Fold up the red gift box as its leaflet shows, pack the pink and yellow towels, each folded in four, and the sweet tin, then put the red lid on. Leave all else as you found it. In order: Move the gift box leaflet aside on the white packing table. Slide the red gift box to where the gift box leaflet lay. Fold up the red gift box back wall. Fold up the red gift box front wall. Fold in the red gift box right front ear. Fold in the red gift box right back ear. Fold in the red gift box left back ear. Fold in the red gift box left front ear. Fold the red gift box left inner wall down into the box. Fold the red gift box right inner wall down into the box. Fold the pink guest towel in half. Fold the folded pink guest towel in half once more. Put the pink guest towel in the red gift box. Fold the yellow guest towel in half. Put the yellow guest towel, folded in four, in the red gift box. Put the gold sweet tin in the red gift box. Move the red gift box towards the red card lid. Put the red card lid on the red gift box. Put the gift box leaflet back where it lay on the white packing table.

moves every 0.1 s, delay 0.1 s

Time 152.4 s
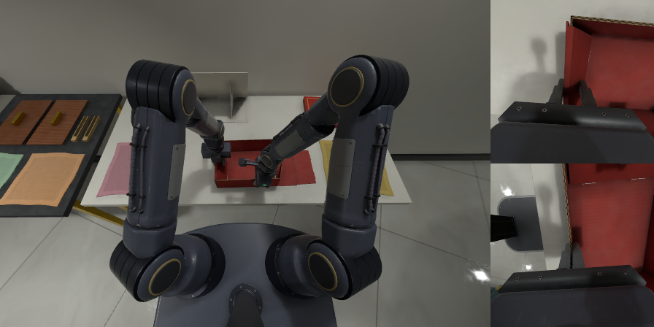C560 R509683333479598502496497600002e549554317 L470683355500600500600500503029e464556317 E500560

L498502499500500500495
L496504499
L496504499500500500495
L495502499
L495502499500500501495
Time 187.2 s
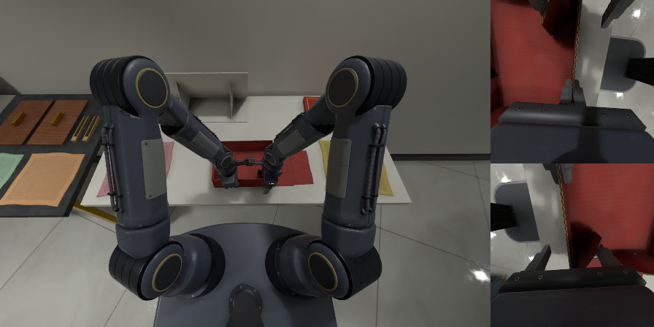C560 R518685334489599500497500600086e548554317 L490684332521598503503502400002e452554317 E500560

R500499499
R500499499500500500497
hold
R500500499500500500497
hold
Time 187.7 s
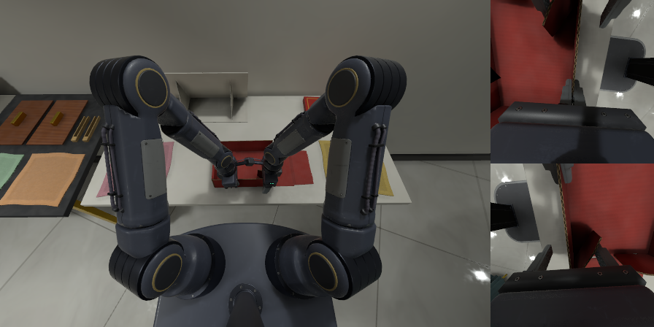C560 R518685334490599499497500600080e548554317 L490684332521598503503502400002e452554317 E500560

R500500499500500500497
hold
R500499499500500500497
hold
R500499499500500500497
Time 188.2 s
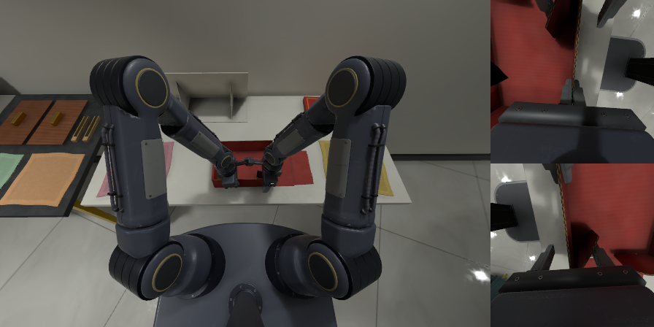C560 R518685334490599499497501600071e548554318 L490684332521598503503502400002e452554317 E500560

hold
R500499499500500500497
hold
R500500499500500500497
hold
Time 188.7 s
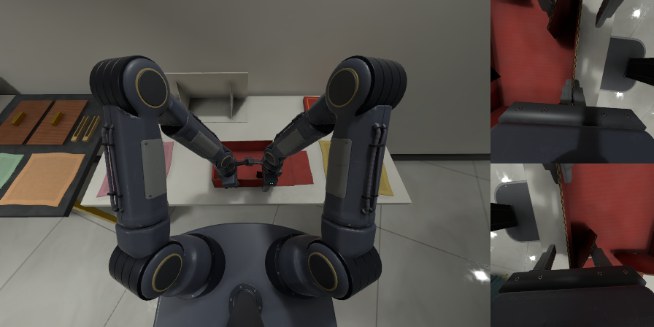C560 R519685334490599499497501600065e548554317 L490684332521598503503502400002e452554317 E500560

R500500499500500500497
hold
R500499499500499500497
hold
R500499499501500500497
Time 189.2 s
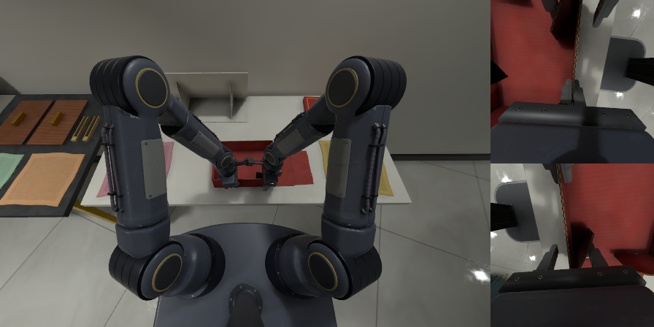C560 R519685334490599499497501600057e548554318 L490684332521598503503502400002e452554317 E500560

hold
R500499499500500500497
hold
R500500499500500500497
hold
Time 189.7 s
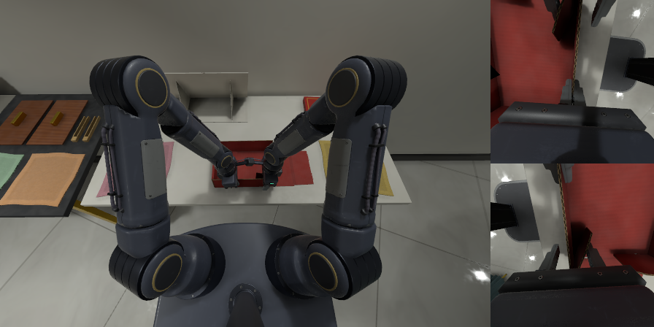C560 R519685334490599499497500600051e548554317 L490684332521598503503502400002e452554317 E500560

R499500499500500500497
hold
R500499499500500500497
hold
R500499499500500500497
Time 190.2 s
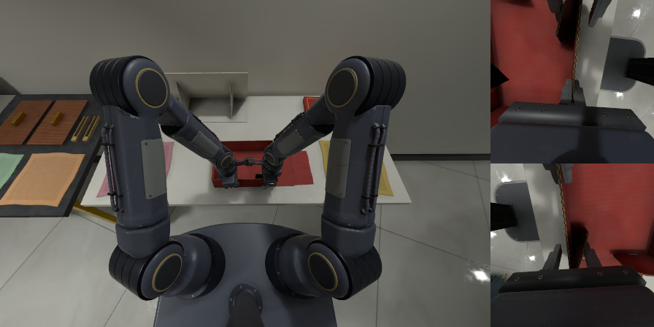C560 R518685334490599499497500600042e548554317 L490684332521598503503502400002e452554317 E500560

hold
R500500499500500500497
hold
R500499499500500500497
R500499499
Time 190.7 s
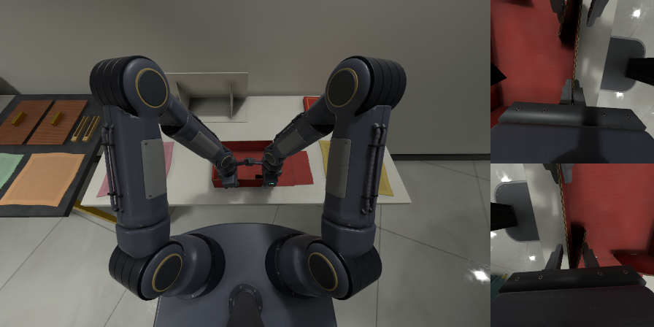C560 R518685334490599499497500600036e548554318 L490684332521598503503502400002e452554317 E500560

R500499499500500500497
hold
R500500499500500500497
hold
R500500499500500500497
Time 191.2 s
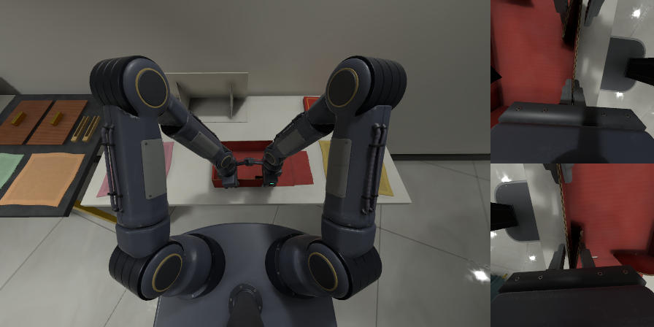C560 R519685334490599499497501600027e548554318 L490684332521598503503502400002e452554317 E500560

hold
R500499499500500500497
hold
R500499499500500500497
hold
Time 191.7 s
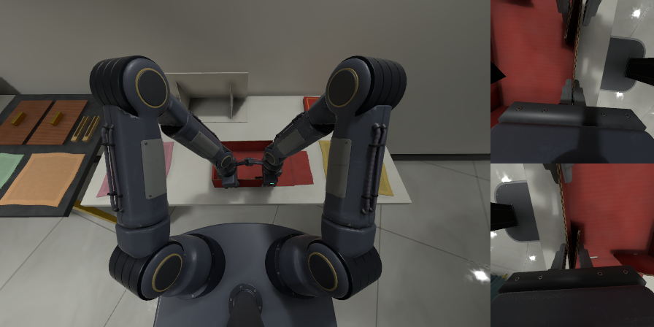C560 R519685334490599499497501600021e548554318 L490684332521598503503502400002e452554317 E500560

R500499499500500500497
hold
R500500499500500500497
hold
hold
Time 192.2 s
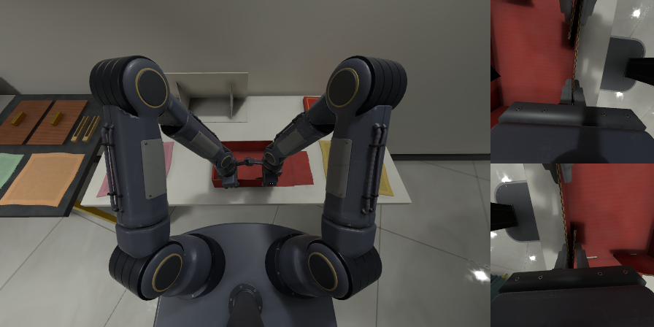C560 R519685334489599499497501600013e548554318 L490684332521598503503502400002e452554317 E500560

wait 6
R500500498500500500517
hold
hold
hold
R500499499
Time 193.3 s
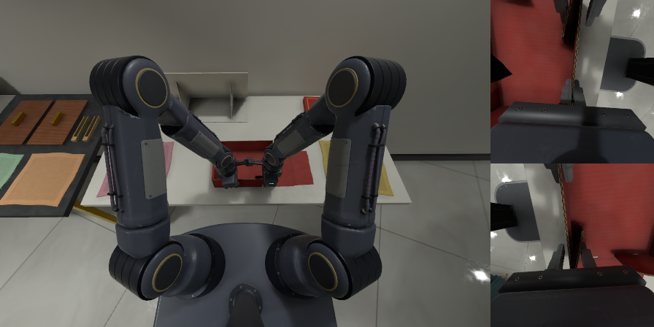C560 R519685334490599499497501600030e548554318 L490684332521598503503502400002e452554317 E500560

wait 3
R501499498501500500530
R502499497
R505500497500500500540
R509500499500500500540
R514500499500500500540
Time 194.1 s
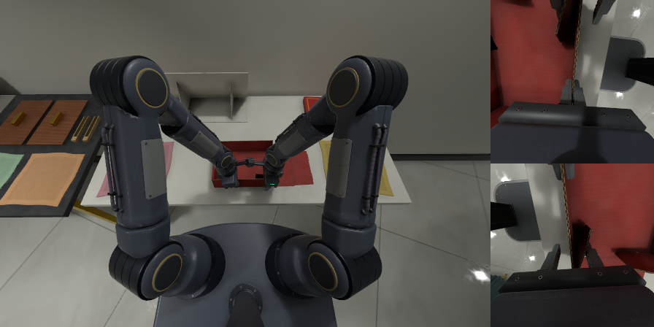C560 R520685333489599499497500600054e549554317 L490684332521598503503502400002e452554317 E500560

R518499499500500500540
R524499499500500500534
R531499500
R538500500
R543500500
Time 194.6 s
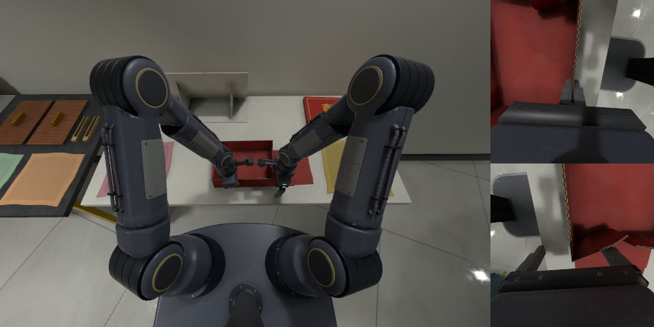C560 R532685333489599500497500600109e558553316 L490684332521598503503502400002e452554317 E500560

R538499501499504499497
R526498503499512499500
R516498504499517499500
R513499505499519500497
R513499505498520500500
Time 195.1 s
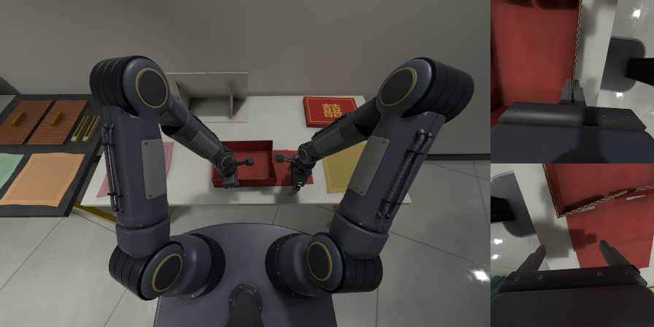C560 R547685335490599500514502599103e570553313 L490684332521598503503502400002e452554317 E500560

R514499504498520499497
R514498504498520499500
R513498505499520500497
R513498505498520500500
R513498504498520499497
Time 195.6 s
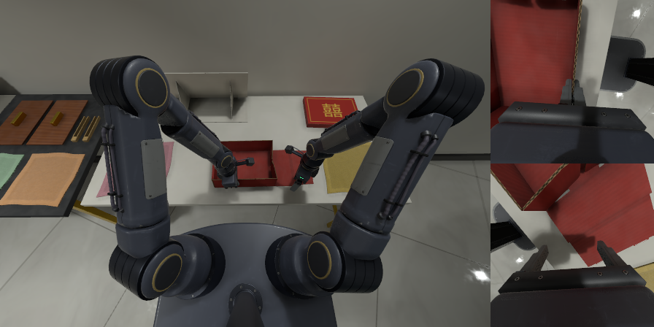C560 R554685338490600500548505588097e573553312 L490684332521598503503502400002e452554317 E500560

R513499504498520499500
R512500504499520499497
R512501505499520500500
R511501505499520500497
R511501505498520499500
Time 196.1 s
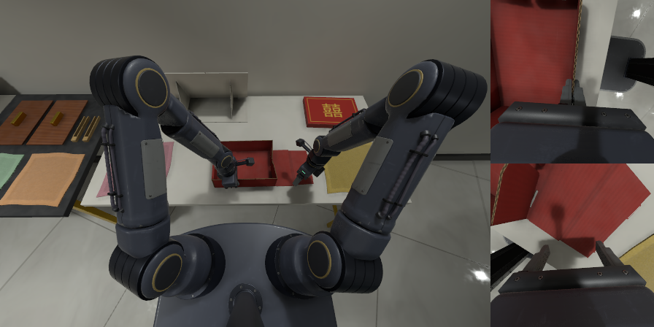C560 R560685341491600501575507566088e573553312 L490684332521598503503502400002e452554317 E500560

R511501504498520499497
R511501505498520500500
R512501504498520500497
R511501504498520499500e495502505
R510501505499520499497e494502505
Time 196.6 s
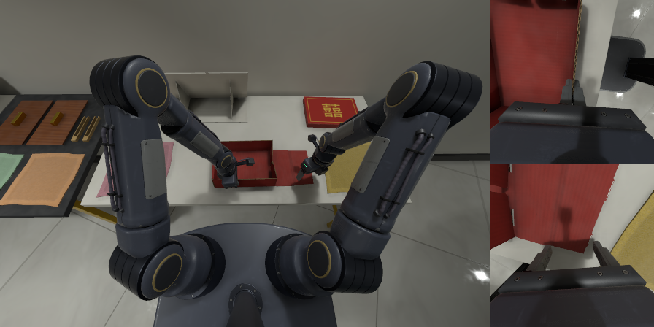C560 R566686343492600500593508535082e574555313 L490684332521598503503502400002e451554317 E500560

R510501505499520499500e496503504
R511501504499520500497e498504504
R509500503499515500500e498503503
R505500501499508500497e499502502
Re500502501
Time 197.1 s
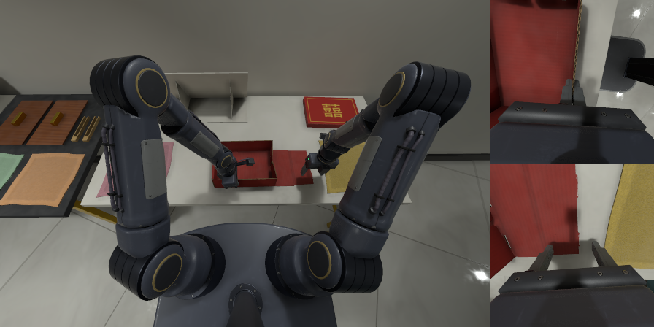C560 R571686346492600500600508504073e572556315 L490684332521598503503502400002e452554317 E500560

R499499499500500500497
R499499499
R499499499500500500497
hold
R500499499500500499497
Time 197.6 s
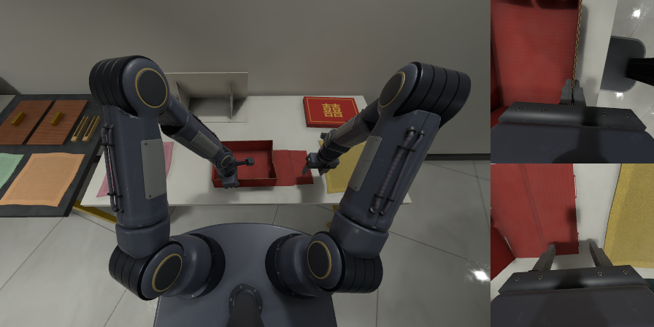C560 R571686346492600500600508503067e572556315 L490684332521598503503502400002e451554317 E500560

hold
R499500499500500500497
hold
R500499500500500500497
hold
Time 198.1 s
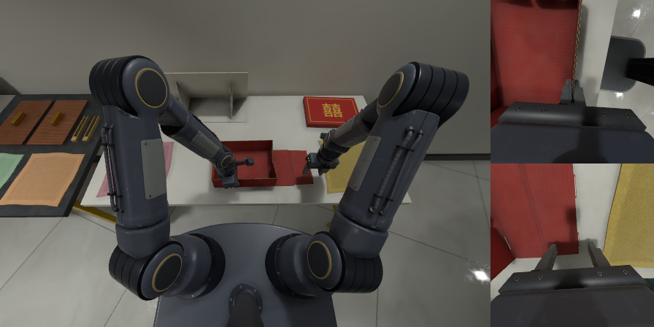C560 R571687346493600499600507503058e572556315 L490684332521598503503502400002e451554316 E500560

R500499499501500500497
hold
R499500499500500500495
R499502500
R498506499
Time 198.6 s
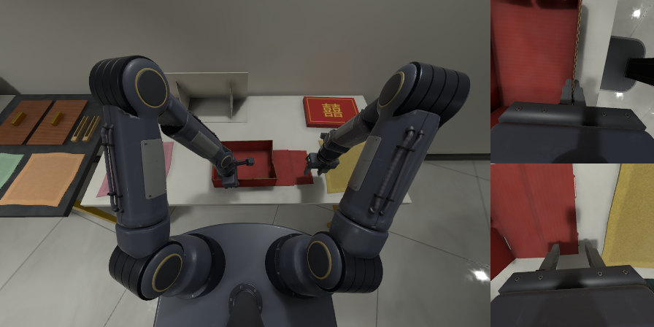C560 R571687346493600500600507503050e572556315 L490684332521598503503502400002e451554317 E500560

R498508499
R498509499
R499508499
R499508499
R499507499
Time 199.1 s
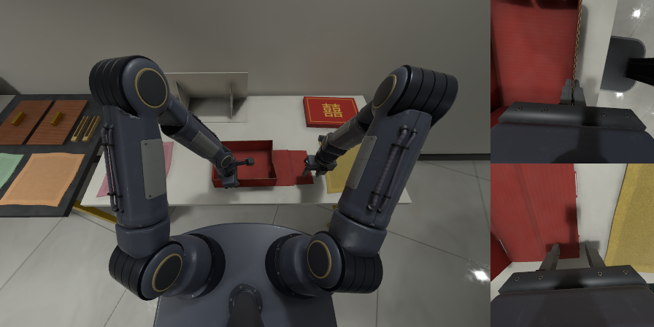C560 R571691346493600500600507503050e572559318 L490684332521598503503502400002e451554316 E500560

R498507499
R498506499
R498505499
R497503499
R495503499
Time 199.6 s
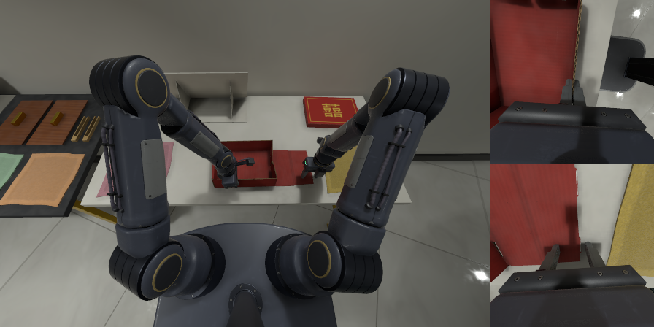C560 R571694346493600500600507503050e572561320 L490684332521598503503502400002e452554317 E500560

R493502499
R491502499
R489502499
R489502499
R489502498
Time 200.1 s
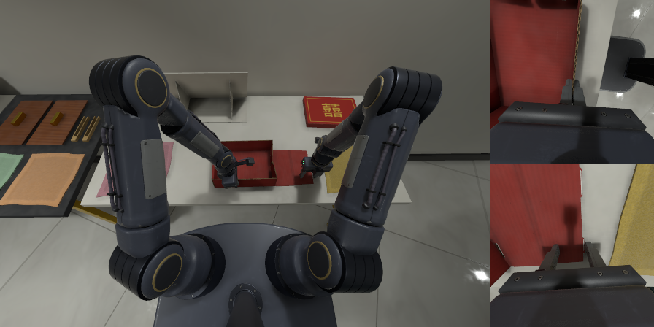C560 R568694346495600500600505502051e569561321 L490684332521598503503502400002e451554317 E500560

R490502498
R490502498
hold
hold
hold
R492500498
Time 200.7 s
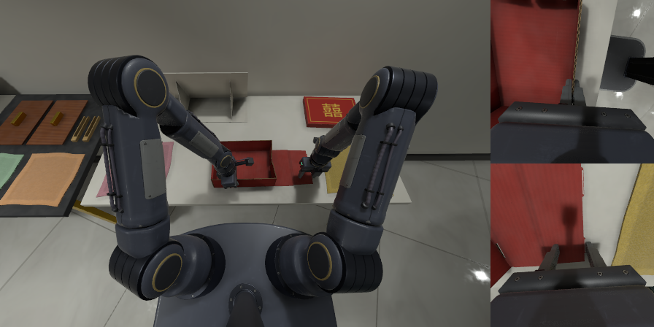C560 R568694346495600500600505503052e567561321 L489683332520598503503502400002e451553317 E500560

R492499498
R493498498
R494497498
R494495498
R494495498
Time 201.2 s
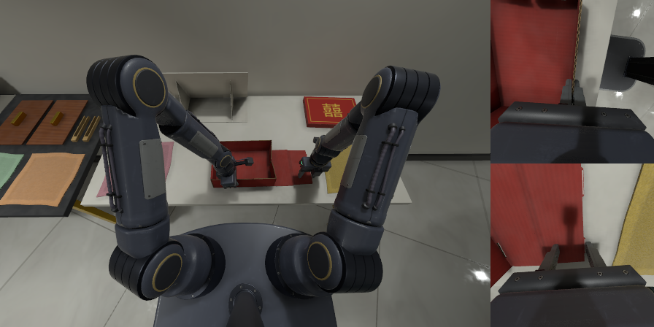C560 R567693346494600500600506503052e568561320 L489683332520598503503502400002e451553316 E500560

R494494498 L503500500501500499500
R493493498
R493491498
R493490498
R492490498
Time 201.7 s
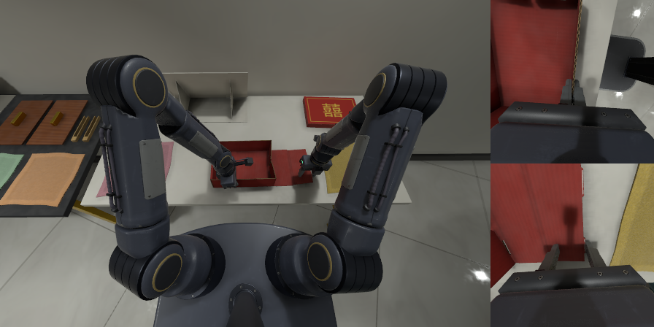C560 R567690346494600500600506503052e567558319 L489683332520598503504502400002e451553316 E500560

R492490498
R491490498
R491491498
R490491498
R490491498
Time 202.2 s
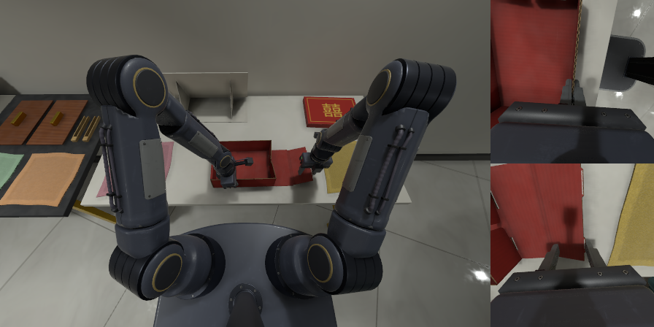C560 R565685346494600500600506503052e566555316 L489683332520598503504502400002e451553316 E500560

R489491498
R489492498
R489493498
R490495498
R491497498
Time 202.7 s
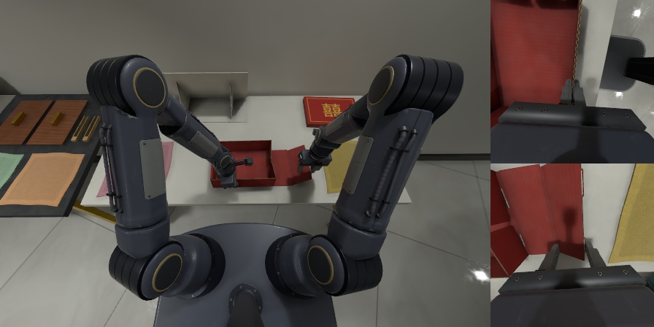C560 R563681346495600500600505503052e564551313 L489683332520598503504502400002e451553316 E500560

hold
hold
R495502498
R496502498
R502502498 L504500501
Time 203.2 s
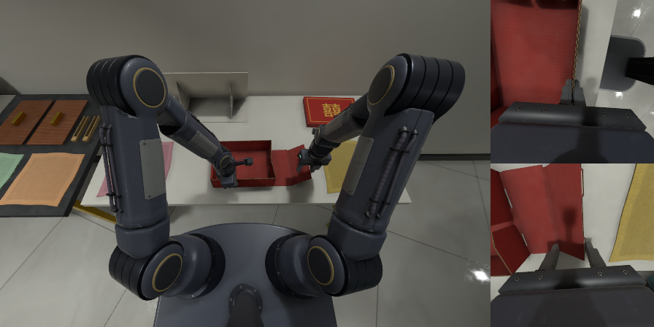C560 R562680346495600500600505503052e563551313 L489683332520598503504502400002e451553316 E500560

R508502498
R514501498
R516500499500500502460
R519502504500500502460
R521504508500500503460
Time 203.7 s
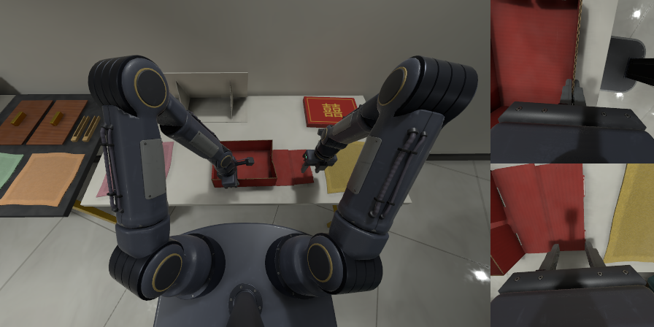C560 R568681346492600500600508503050e568551312 L490683332521598503503502400002e451554316 E500560

R521505509500500503500
R521504509500500503460
R520504509500500503472
R519505510500500503500
R511508509501500503500
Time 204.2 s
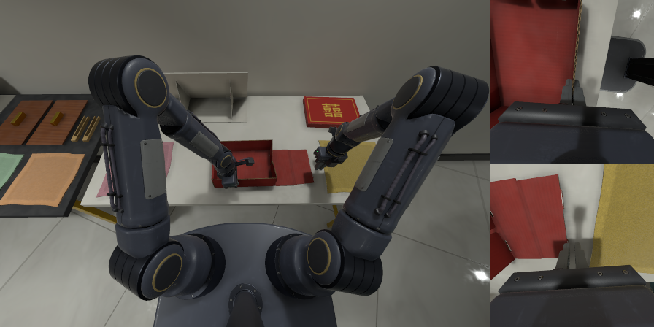C560 R579684351487599499599513503002e578557313 L490684332521598503503502400002e451554316 E500560

R503511509501500503500
R497513508500500502500
R497512508500500502500
R497508504
hold
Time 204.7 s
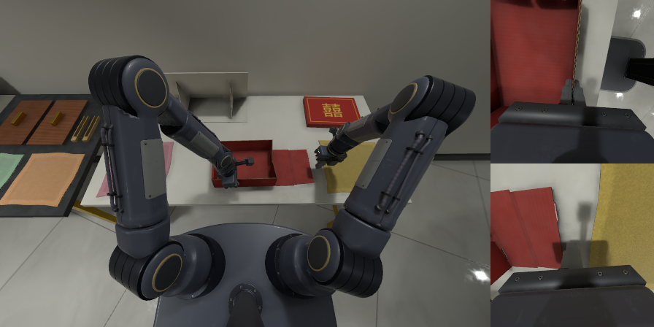C560 R580690356482598499598518503000e583564316 L490684332521598503503502400002e451554316 E500560

hold
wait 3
R499498500
hold
hold
hold
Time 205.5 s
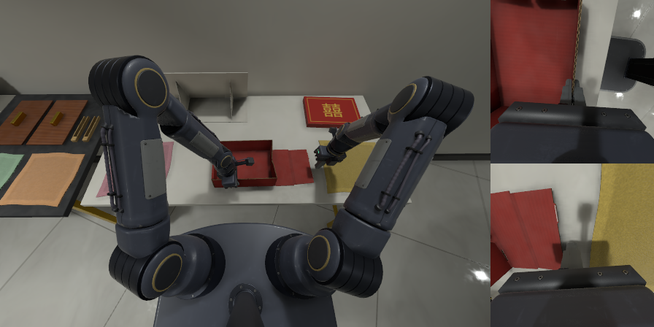C560 R580690356482598500598518503000e583564317 L490684332521598503503502400002e451554316 E500560

R498502500500500497500
R496505501500500493500
R494507501500499492500
R494506501500499492500
R495506501500500492500
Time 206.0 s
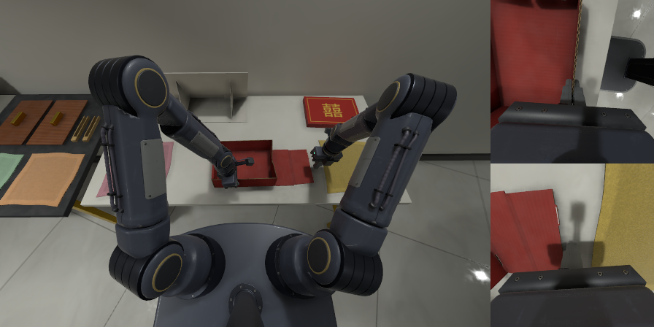C560 R579692357490600499599510504000e578564320 L490684332521598503503502400002e451554316 E500560

R495505501501500492500
R495504500501500494500
R495501500
R494499499
R494499499
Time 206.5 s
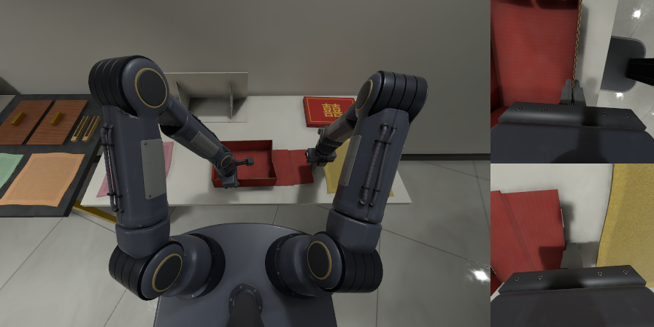C560 R576694357500600500600500504000e568565323 L490684332521598503503502400002e451554316 E500560

R494499499
R494499499
R494499499500499502500
R494498498499499505500
R494497498499500509500
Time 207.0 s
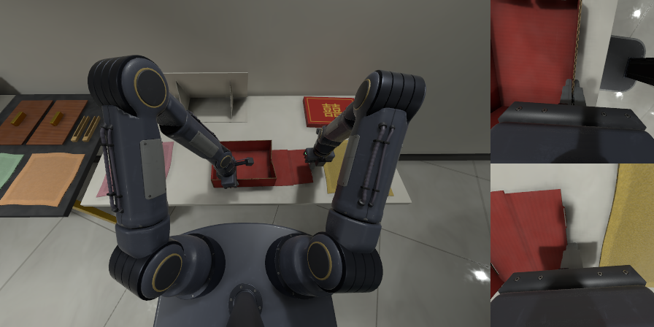C560 R575694357499600500600501504000e567564324 L489683332520598503504502400002e451553316 E500560

R494496498499500512500
R494495498499500515500
R493494498499500517500
R492493498500500519500
R491492498500500519500
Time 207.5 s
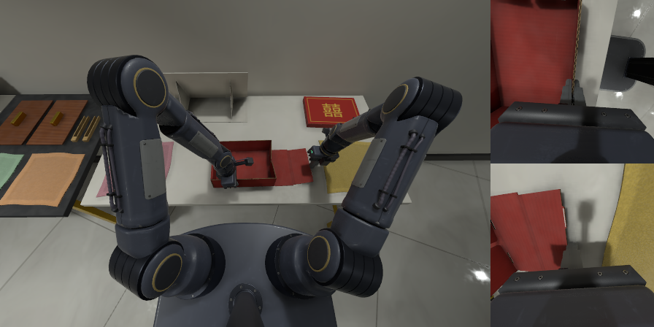C560 R573692357477597499597523504000e581566319 L489683332520598503504502400002e451553316 E500560

R491492498499499518500
R490493498499499519500
R490494498499500519500
R490495498500500518500
R492496498500500512500
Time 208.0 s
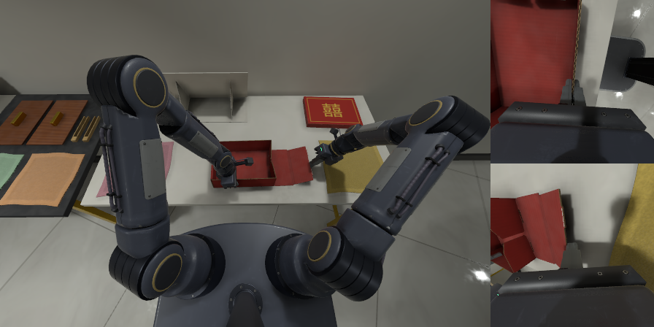C560 R571688357449586498586551503000e597573314 L489683332520598503504502400002e451553316 E500560

R496498499
hold
hold
R496498499500500507500
R495497499500500514500
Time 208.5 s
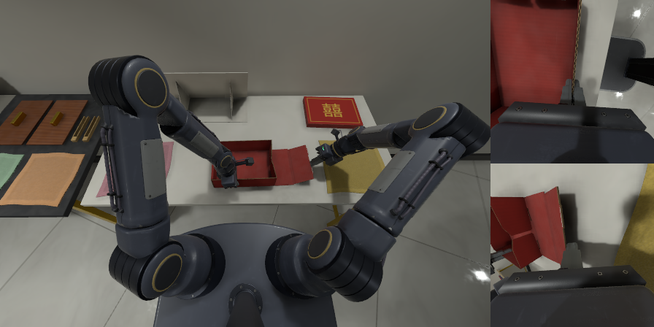C560 R570688357442582498582558503000e600576313 L490684332520598503504502400002e451553316 E500560

R493497499500500518500
R491496499500500518500
R488496499499500517500
R488495499499500515500
R490487499500500510500
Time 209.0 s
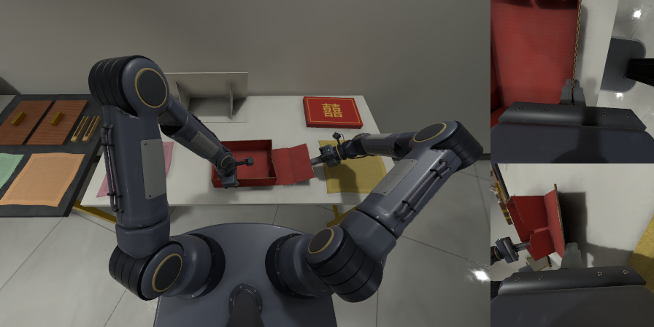C560 R566686357421561497561579502000e608587311 L490683332521598503504503400002e451553316 E500560

R494480498500500505514
R489473499
R482472499500500500532
R476474500
R472479500500500500535
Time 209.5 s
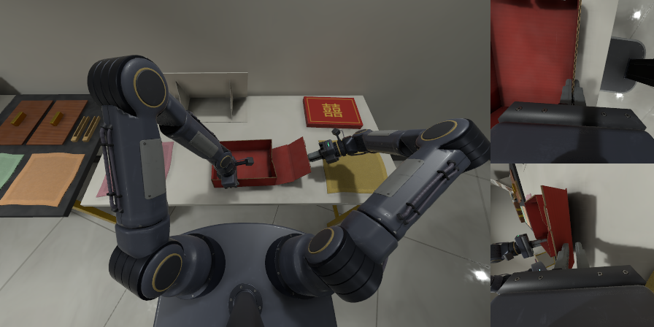C560 R560676357417556497556583502020e608583309 L490683332521598503504503400002e451553316 E500560

R468484500
R465489499500500500518
R465497499
R465501500500500501503
R469505499500500503500
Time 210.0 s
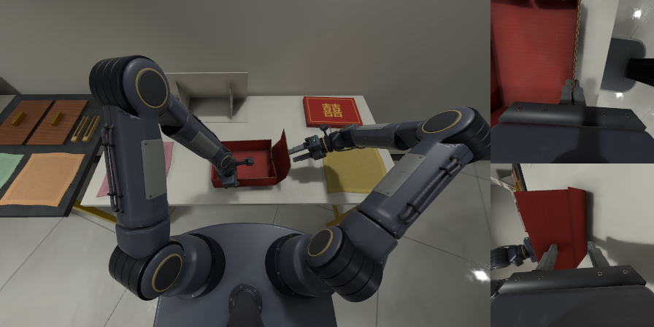C560 R544670357417556497556583502063e603576310 L490684333520598503504503400002e452553316 E500560

R474506499500500504500
R484504499500500504500
hold
R499500499
hold
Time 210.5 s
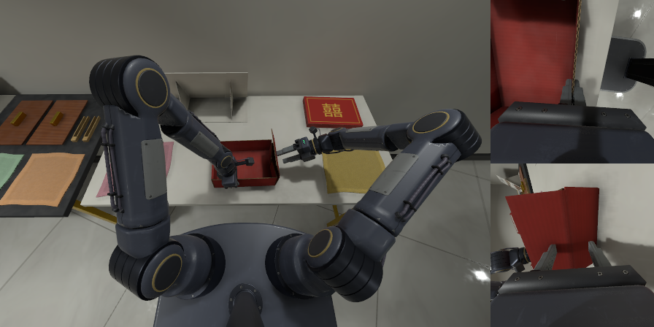C560 R535672357414551496551586502063e603581313 L490684332521598503504503400002e452553316 E500560

R498499499501500499500
R493496500501500496500
R487494500500500493497
R484495499500500492497
R485498499500500493500
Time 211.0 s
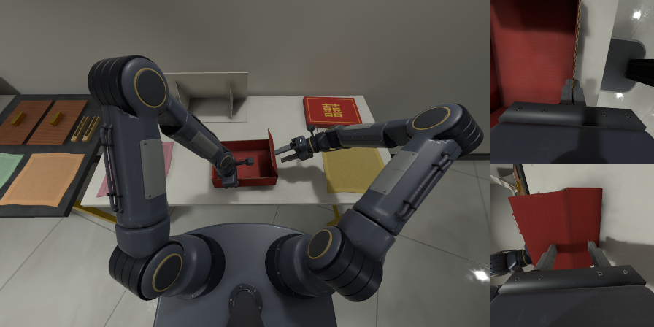C560 R532671357417556496556583503063e600577314 L490683333521598504504503400002e451553316 E500560

R488500499501500492500
R492501499501500490500
R493501498501500487500
R493502498500500486500
R491502498500500485500
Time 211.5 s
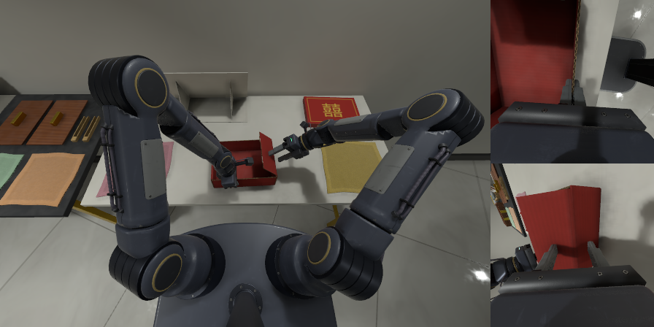C560 R528671357429570497570571504059e593570315 L489684332521598503504503400002e451553316 E500560

R492503498500500484500
R492504498501500482500
R493505499501500481500
R494505499500500480500
R496505499500500480496
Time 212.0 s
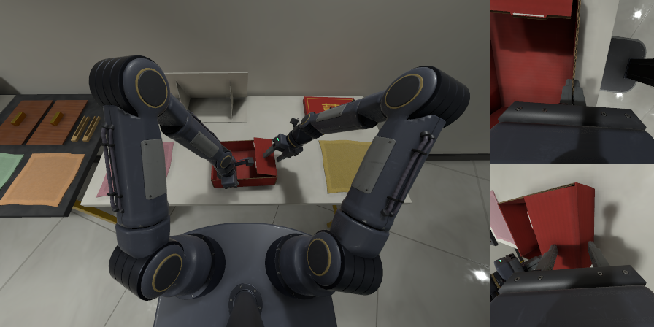C560 R525673357455589498589545504060e572557316 L490684332521598503504503400002e452553316 E500560

R498505499501500479500
R500505499501500480500
R501504499501500487500
hold
hold
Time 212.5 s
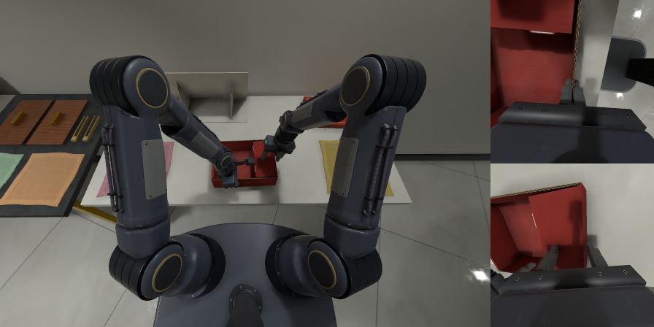C560 R525675357478598499597522504056e554553316 L490684333521598503504503400002e452553316 E500560

R501501499500500499500
hold
hold
R501503499500500493496
R501506499500500486492
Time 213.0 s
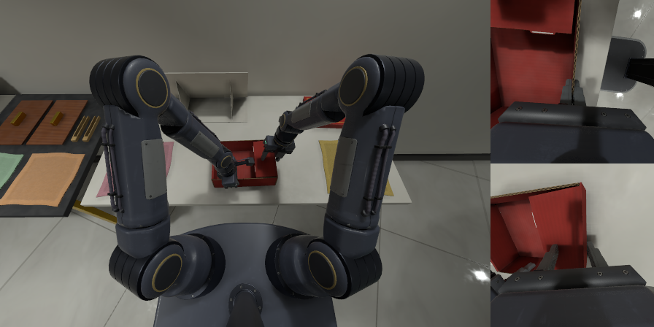C560 R525675357479598499598521504056e553552316 L490684333521598503504503400002e452553316 E500560

R501508499500500484500
R502509500501501487486
R504510500501500492500
R503510499500500497500
R503507499
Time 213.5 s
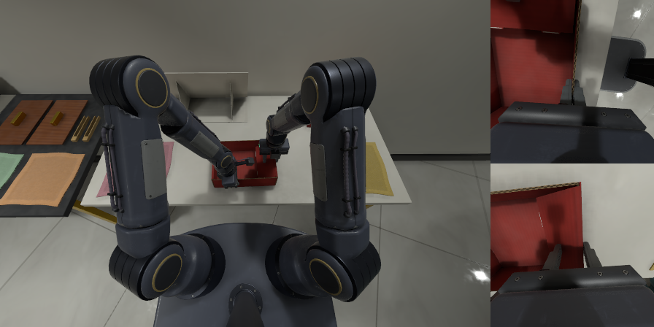C560 R526679357499600500600501505042e536554316 L490684333521598503504503400002e452554317 E500560

hold
hold
hold
R503504499500500500493
R505507499
R506508499500500499492
